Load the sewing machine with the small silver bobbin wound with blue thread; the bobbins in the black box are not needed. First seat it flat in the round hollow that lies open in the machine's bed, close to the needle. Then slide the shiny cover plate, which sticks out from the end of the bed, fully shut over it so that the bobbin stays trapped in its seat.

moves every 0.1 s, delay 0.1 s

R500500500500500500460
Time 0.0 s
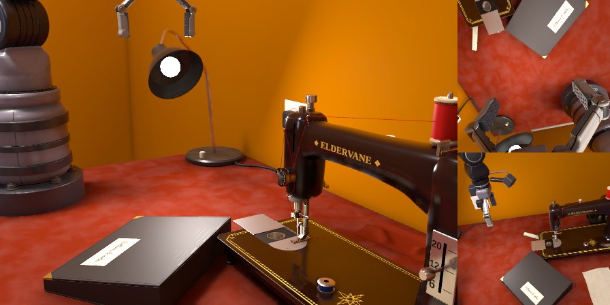C515 R475504439500600500412500452092

R502502497500499500460
R505506493499498499460
R510512485499497499460
R515518476498494498460
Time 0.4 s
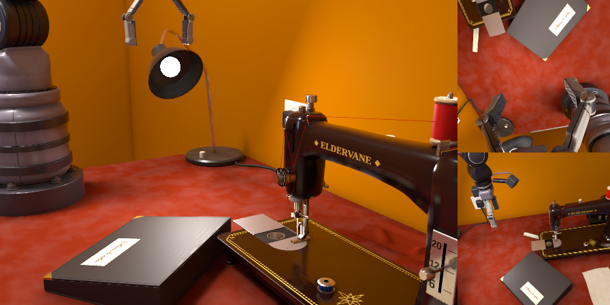C515 R478507434501600499414500448064

R518523469498493497500
R520526465497492497500
R521528464497492497500
R521528464497492496500
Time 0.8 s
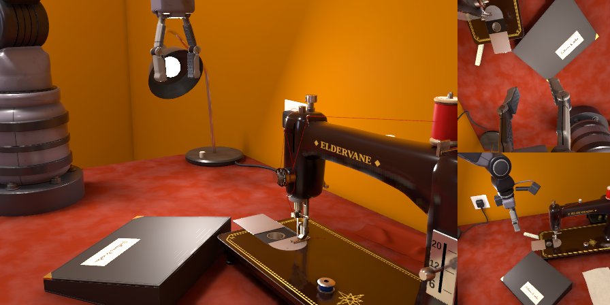C515 R486519419506600495421502439038

R521527464497492496500
R521528464496491496500
R521528464496491495500
R522528465496492495500
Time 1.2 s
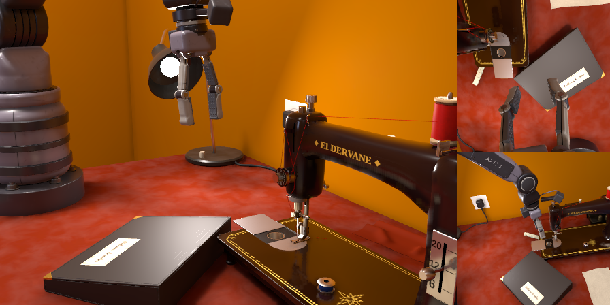C515 R494529406512599492429503430038

R524529466496492496500
R525529468496491496500
R526530469495491495500
R528529471495491495500
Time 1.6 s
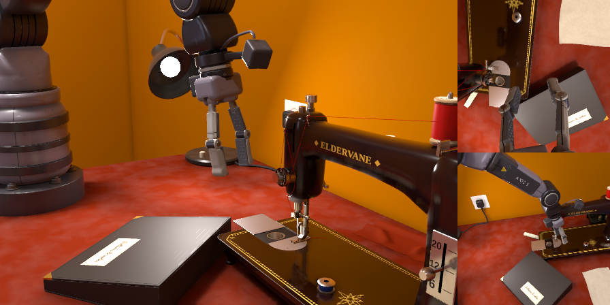C515 R506543389520597487440502420038

R530530475495490495500
R532531478495490495500
R533530483496491495500
R532528489497492495500
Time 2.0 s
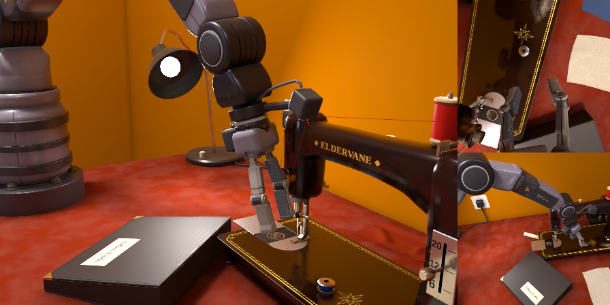C515 R519556380529595485452501412038

R526523493497494496500
R518517496498497498500
R510509498
R503503500500499499500
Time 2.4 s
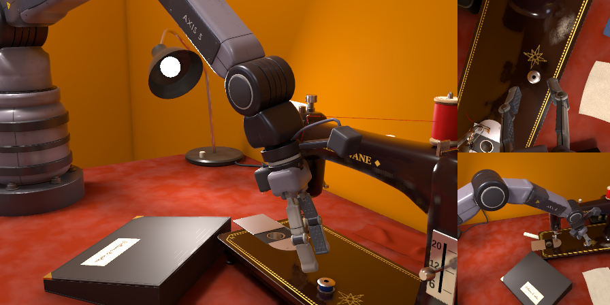C515 R526562379532593484456500410038

hold
R500500500500500500500
hold
R500500500
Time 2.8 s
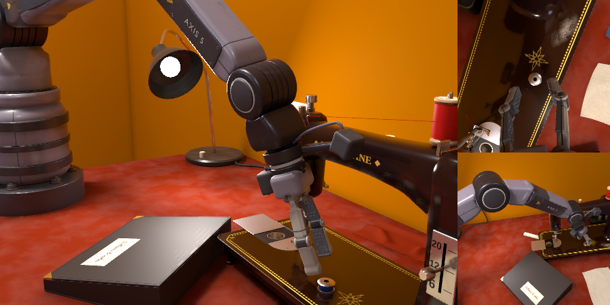C515 R526563379532593484456500410038

R501502498
R504504496
R505508496
R504510498
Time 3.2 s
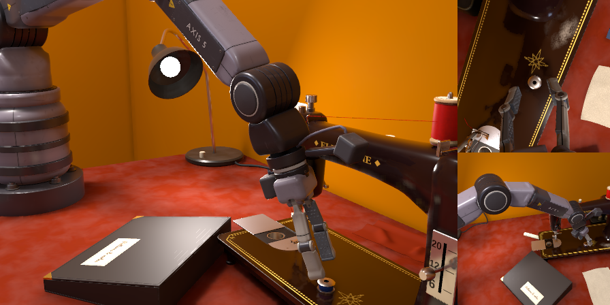C515 R527564377532593484456500410038

R502510499
R501508499
R501504499
R500502500
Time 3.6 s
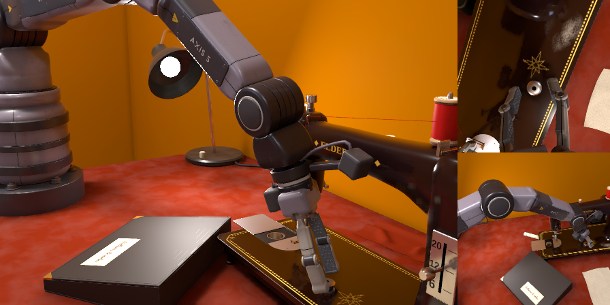C515 R528568377532593484456500410038

hold
R500500500500501500477
hold
hold
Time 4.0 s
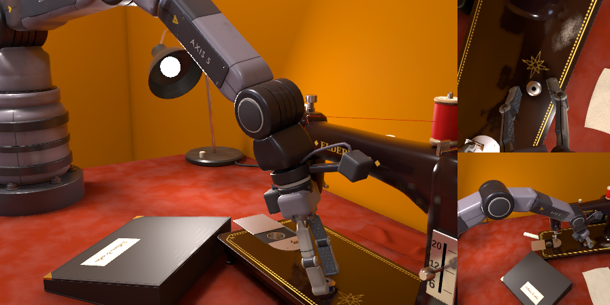C515 R528568377532593484455500411031

hold
hold
hold
hold
R500500500500500500494
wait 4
R496495503501501500500
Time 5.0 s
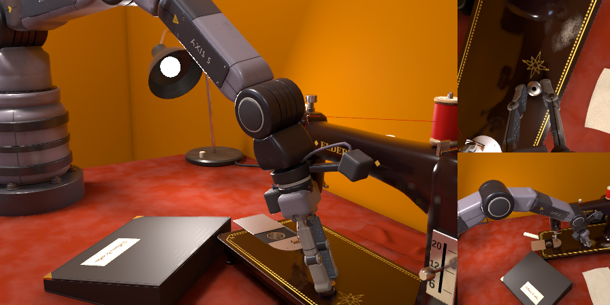C515 R528568377532593484455500411020

R491491506501504500500
R482489513502509501500
R473490520504514501500
R468492526504516501500
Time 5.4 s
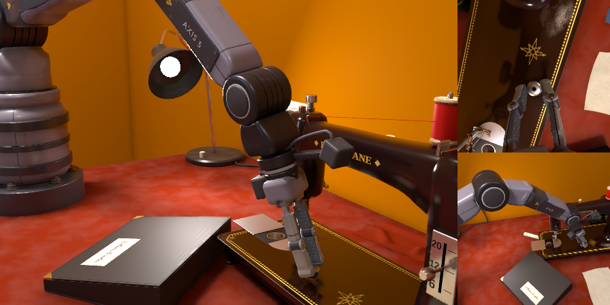C515 R521564382530594483445503417020

R467494530503517501500
R471496535503517501500
R476498539503515502500
R483500538502512503500
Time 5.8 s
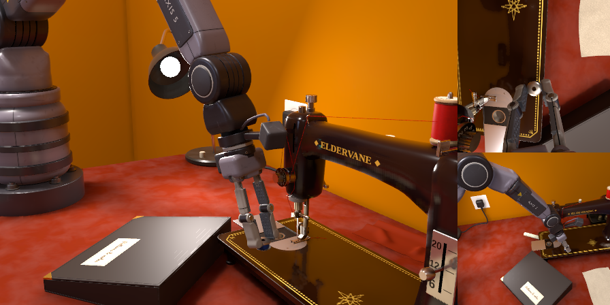C515 R507562399523595481425505434020

R491501535502508503500
R498502531501506502500
R503503528500505502500
R508503522498505502500
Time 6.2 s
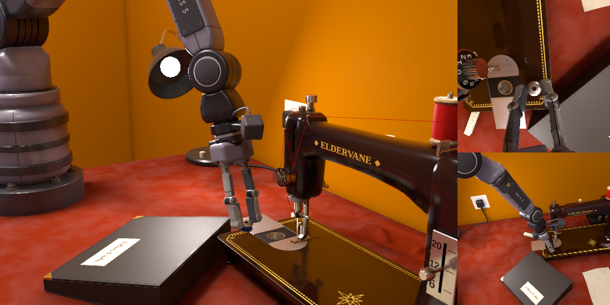C515 R507563411519596480420503440020

R511503518497505502500
R514503513496506500500
R517503509495506498500
R516503506495506498500
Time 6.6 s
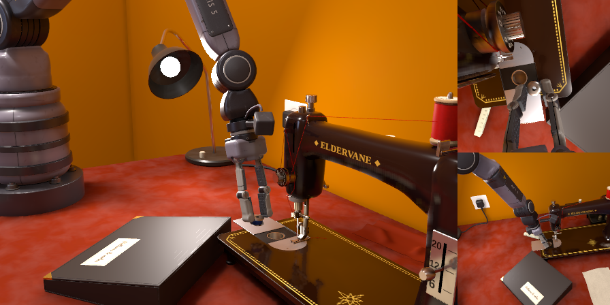C515 R513564417517595473415500447020

R513503504496506497500
R508502502
hold
hold
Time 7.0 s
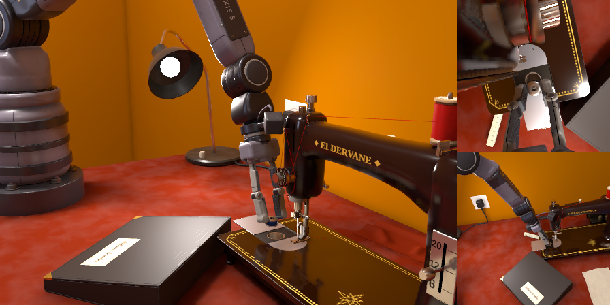C515 R517565418517593469413500451020

hold
R502501497
R504504495
R503506496
R501507498
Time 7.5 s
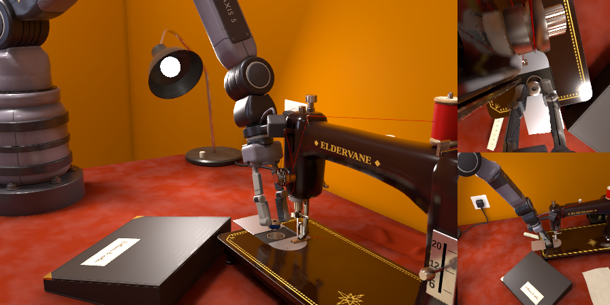C515 R518567417517593469413500451020

R501506499
R501506499
R500505500
R500504500
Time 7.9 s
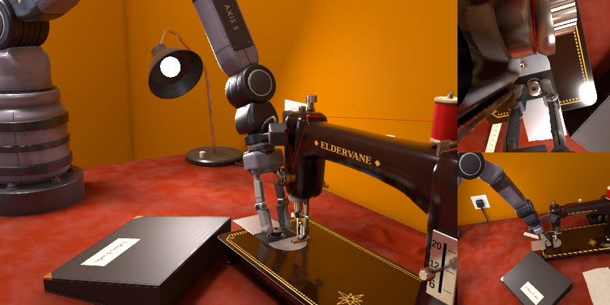C515 R518569416517593469413500451020

R500502500
hold
hold
R500500500500500500510
R500500500500500500506
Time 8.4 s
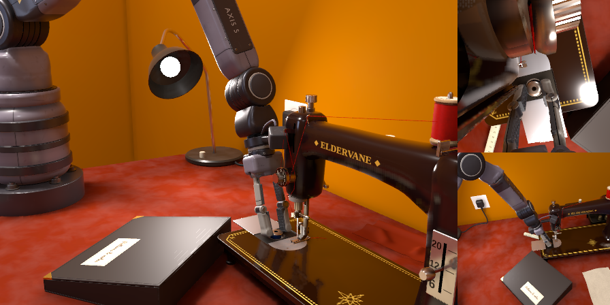C515 R518569416517593469413500451020

hold
hold
R499497501
R498493504
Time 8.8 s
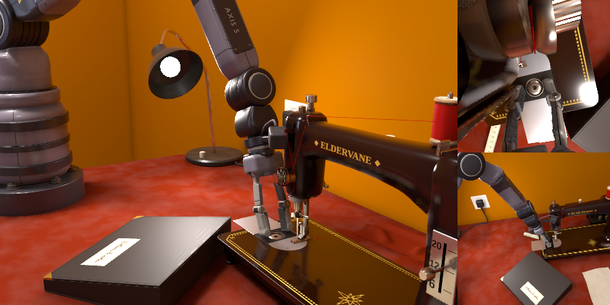C515 R518568417517593469413500451026

R495489510502501501500
R490488518504501502500
R485490525505500503474
R484494528506500504500
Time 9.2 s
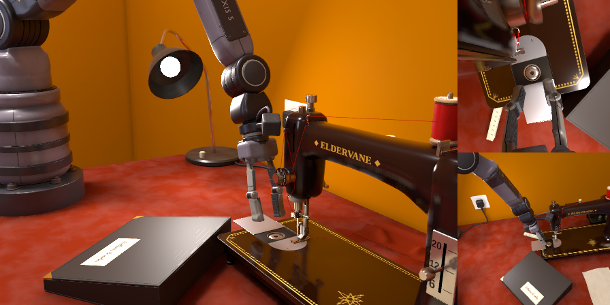C515 R513564425514596474412500452025

R484499527506500504500
R484504526506500503500
R487509522505500503500
R491514515504500503500
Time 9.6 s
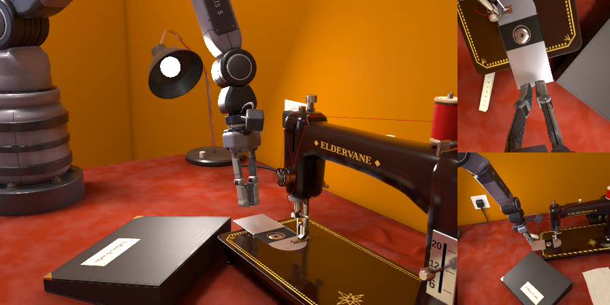C515 R508566434510598481412500452000

R495516509503500502500
R498515503
R500511500
hold
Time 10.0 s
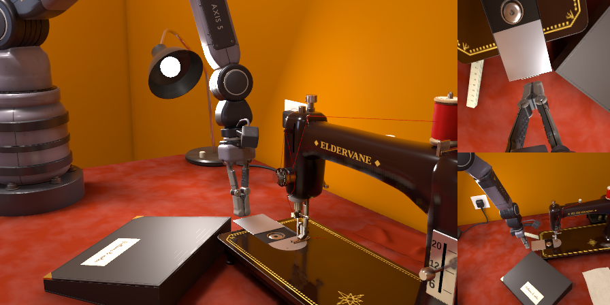C515 R507572437509598484412500452000

hold
hold
R503500495
R506500490
R507500487
